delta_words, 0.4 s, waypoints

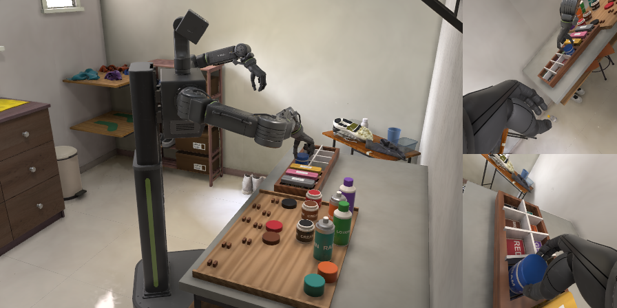R 296 646 1601, -2 100 1, 91 2 40, 48, tips 13 8 104, 20 69 105, 5 69 105, -9 36 47, -18 35 42. L 129 461 2016, 0 100 0, -81 1 58, 15, tips 13 -25 105, 20 -53 105, 5 -54 105, -9 -34 55, -18 -33 50. Base. Camera 734, 0 37 93, 100 0 0

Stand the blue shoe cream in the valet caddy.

R down 9 away 1 tipnear 1 tipright 1 open 6t500497500i500503500m500503500r500500500l501499501 L near 1 open 1t499500499i500500500m500499500r500500499l501500499 B500500500
